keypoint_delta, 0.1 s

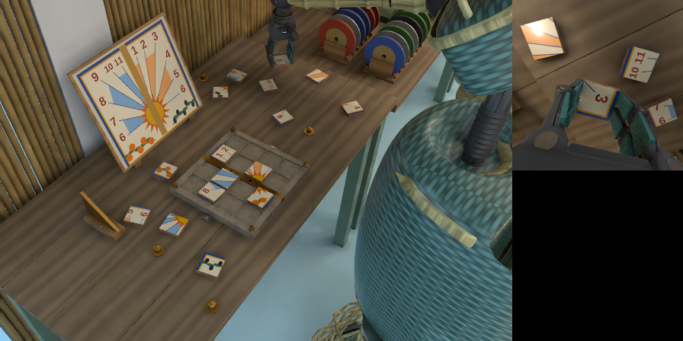R 86 1032 1461, 0 100 1, -97 0 -25, 56. Base. Camera 1095, 0 74 67, 100 0 0

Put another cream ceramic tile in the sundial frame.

R497487452500499490506500505 B500500500
